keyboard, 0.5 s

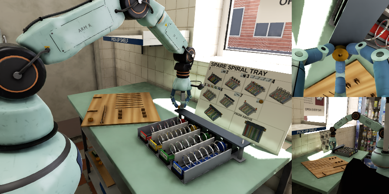R 171 360 832, 0 100 0, -89 0 -46, 24, tips 0 -20 146, 17 10 146, -17 10 146. Base. Camera 451, 0 35 94, 100 0 0

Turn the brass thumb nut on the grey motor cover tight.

> r1 e47 x16 thumb 0 5 -2 index -7 -3 -3 middle 6 -4 -3
